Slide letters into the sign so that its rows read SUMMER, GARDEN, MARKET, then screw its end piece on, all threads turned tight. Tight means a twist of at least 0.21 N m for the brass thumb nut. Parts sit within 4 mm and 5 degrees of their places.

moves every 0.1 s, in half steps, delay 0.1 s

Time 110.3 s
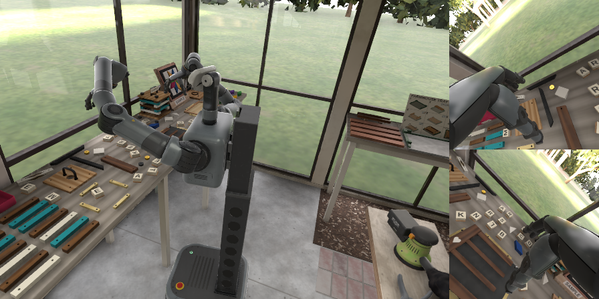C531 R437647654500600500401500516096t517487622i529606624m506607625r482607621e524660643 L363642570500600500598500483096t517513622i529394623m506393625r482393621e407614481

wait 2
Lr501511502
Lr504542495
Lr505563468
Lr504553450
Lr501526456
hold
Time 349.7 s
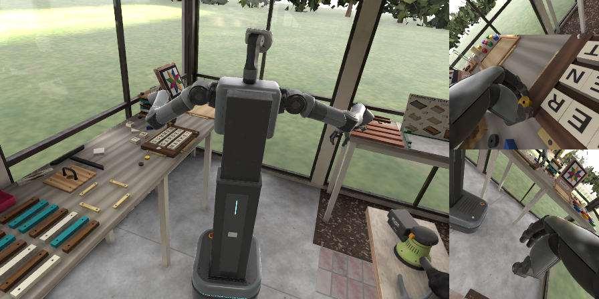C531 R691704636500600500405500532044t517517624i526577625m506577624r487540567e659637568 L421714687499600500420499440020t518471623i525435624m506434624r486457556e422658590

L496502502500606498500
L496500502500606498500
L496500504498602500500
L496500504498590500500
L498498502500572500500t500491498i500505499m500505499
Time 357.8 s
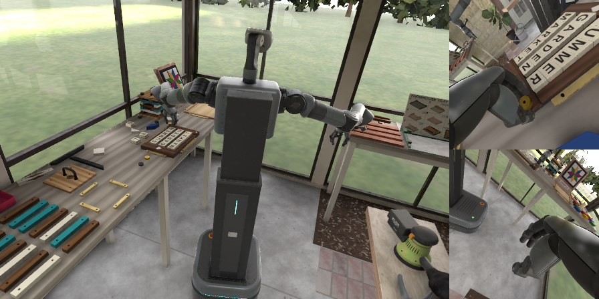C531 R691704637500600500405500532044t517517624i526577625m506577624r487540567e659637568 L421715688500600500409500541032t517477624i526429625m506429625r487460567e432646622

L500500496500422500500
L498500496502406500500
L500500498502398500500
L500500498502396500500
L502500498502396500500
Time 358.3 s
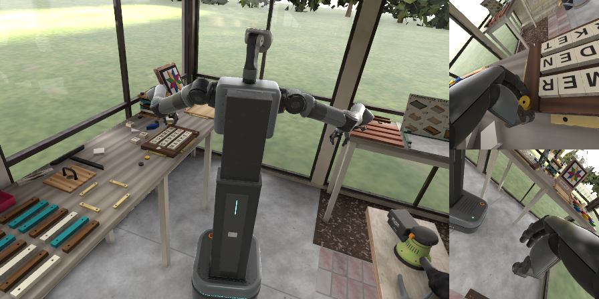C531 R691704636500600500405500532044t517517624i526577625m506577624r487540567e659637568 L421715687499600499406499465032t517477624i526429625m506429625r487460567e421655596

L502500498502396500500
L502500498502398500500
L502500500502398500500
L504500500504396500500e533546445
L504500502504396500500
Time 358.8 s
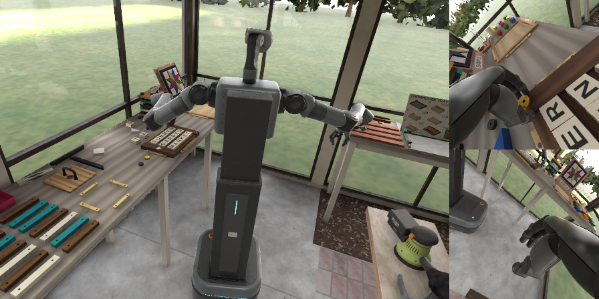C531 R691704636500600500405500532044t517517624i526577625m506577624r487540567e659637568 L421714687500600498474498403032t517477624i526429625m506429625r487460567e423663575

L502500502502398502500
L502500502502398502500
L506500502502396502500
L506500502500396502500
L504500504500396502500
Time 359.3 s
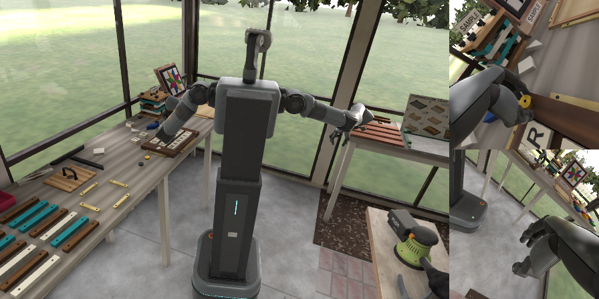C531 R691704637500600500405500532044t517517624i526577625m506577624r487540567e659637568 L421715687501600500555499417031t516477623i526429625m506429625r487460567e438676577

L500500504500396502500
L500500504500396502500
L500500502498398502500t500497500i500503500m500504500
L502498502498412502500t500495500i499505500m500506500
L504498502498430502500i499505500m500506500e530480569
